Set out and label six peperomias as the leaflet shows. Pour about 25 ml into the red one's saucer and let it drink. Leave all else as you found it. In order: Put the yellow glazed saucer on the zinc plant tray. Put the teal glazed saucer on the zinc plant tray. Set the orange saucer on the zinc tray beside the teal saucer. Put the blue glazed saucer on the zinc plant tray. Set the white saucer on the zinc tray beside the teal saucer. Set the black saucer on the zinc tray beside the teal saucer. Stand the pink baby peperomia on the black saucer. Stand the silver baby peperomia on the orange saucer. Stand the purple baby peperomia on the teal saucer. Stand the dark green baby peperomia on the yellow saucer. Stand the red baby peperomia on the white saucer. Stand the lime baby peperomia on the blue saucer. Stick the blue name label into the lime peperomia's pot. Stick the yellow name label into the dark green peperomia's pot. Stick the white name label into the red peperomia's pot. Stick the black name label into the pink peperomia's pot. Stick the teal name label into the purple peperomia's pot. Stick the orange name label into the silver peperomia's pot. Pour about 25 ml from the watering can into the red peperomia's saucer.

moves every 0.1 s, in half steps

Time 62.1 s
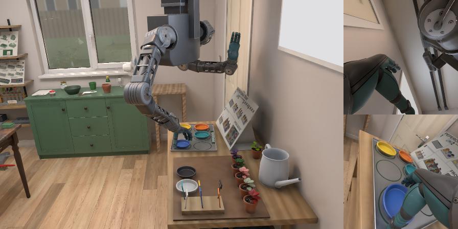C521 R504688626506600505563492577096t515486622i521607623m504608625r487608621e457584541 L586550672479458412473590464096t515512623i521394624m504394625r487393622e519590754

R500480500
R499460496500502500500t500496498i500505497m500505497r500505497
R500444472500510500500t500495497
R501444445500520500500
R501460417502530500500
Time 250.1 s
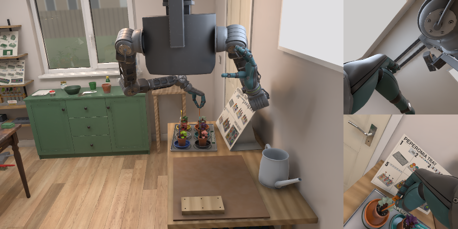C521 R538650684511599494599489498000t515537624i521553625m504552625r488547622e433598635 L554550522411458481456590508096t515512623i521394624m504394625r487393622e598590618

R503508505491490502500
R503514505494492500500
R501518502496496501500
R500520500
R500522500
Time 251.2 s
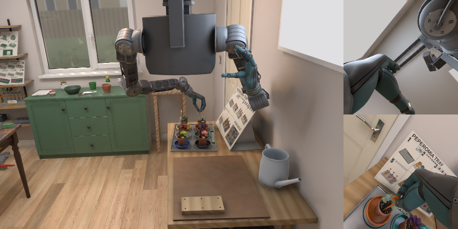C521 R538657685510599490599490503000t515537624i521553625m504552625r488547622e436599634 L554550522411458481456590508096t515512623i521394624m504394625r487393622e598590618

R499512502t502529487i499483492m501492496
R498516499t504538479i498477488m501488494
R498518499
R495520496t505536480m501487493e503508489
R495520496
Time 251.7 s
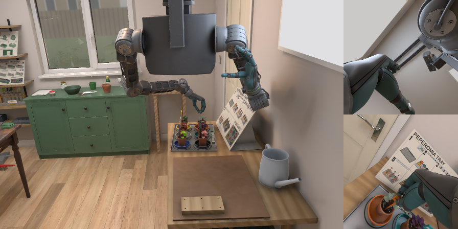C521 R538659685511599490599489503000t514540623i521553625m503552626r488547622e437599634 L554550522411458481456590509096t515512623i521394624m504394625r487393622e598590618

R493520494m502486493
hold
R495510496
R497502497
R501494498
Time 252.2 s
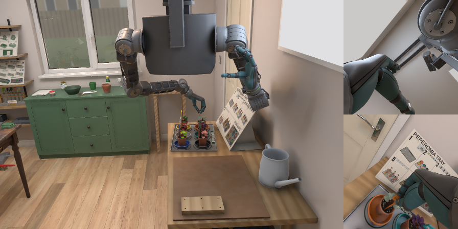C521 R538660685511599490599489503000t515540623i521553625m506553626r488547622e437600633 L554550522411458481456590508096t515512623i521394624m504394625r487393622e598590618

R502488501
R502484501
R500484500
R500490500
hold
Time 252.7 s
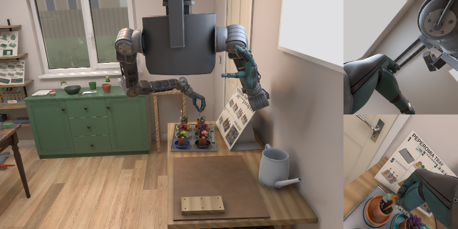C521 R538657685510599490599490503000t515540623i521553625m506553626r488547622e437599634 L554550522411458481456590508096t515512623i521394624m504394625r487393622e598590618

hold
hold
hold
hold
hold
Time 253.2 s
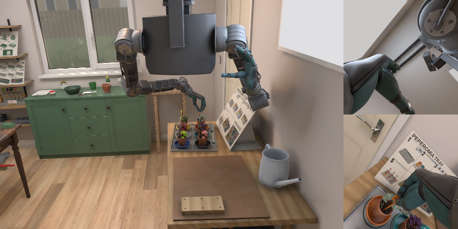C521 R538657685510599490599490503000t515540623i521553625m506553626r488547622e437599634 L554550522411458481456590508096t515512623i521394624m504394625r487393622e598590618

R507502498m499485491
R511506497
R509512497
R502514499
R493510502
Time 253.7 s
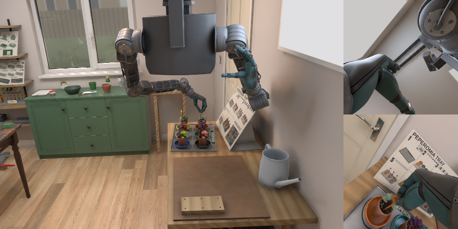C521 R540659685510599490599490503000t515540623i521553625m507553626r488547622e438599634 L554550522411458481456590508096t515512623i521394624m504394625r487393622e598590618

R490504505t504527487i498483492m498487493
R491504503t501510497i499494498m499496498
Rt500499500i499501500m500501500r500501500
Rt499497500i499503500m500504500r500504500
Rt499496500i500505500m501505500r500506500
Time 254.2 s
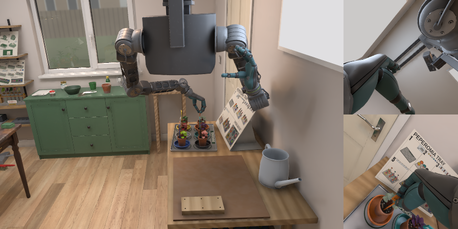C521 R539659685511599490599490503002t516537624i522555626m508554626r488548622e437599634 L554550522411458481456590508096t515512623i521394624m504394625r487393622e598590618

Rt499490500i500512500m500511500r500513500
R500500500i499510500m498509500r500510500
Rt500494500i499506500m497506499r500508499
Rt500499500r500507500
Rm498500499r500505500
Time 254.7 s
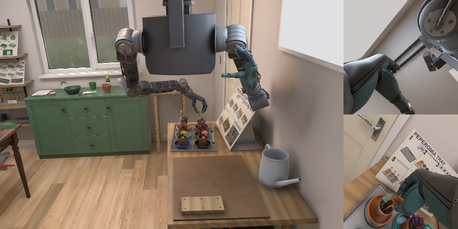C521 R538659685510599490599490503022t515528624i521565625m506565625r488562621e437599634 L554550522411458481456590508096t515512623i521394624m504394625r487393622e598590618

hold
Rm499500500
hold
hold
R500480500
R500458500
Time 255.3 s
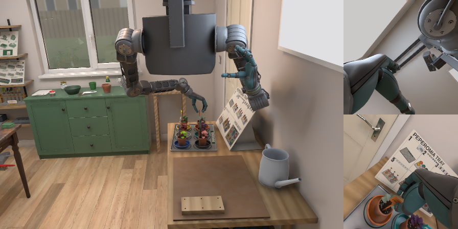C521 R538657685510599490599490503021t515529624i521565625m504565625r488565622e437599634 L554550522411458481456590508096t515512623i521394624m504394625r487393622e598590618

R499432498500498500500
R498422491e479494506
R497434482500496500500
R498456479500496500500
R496480484
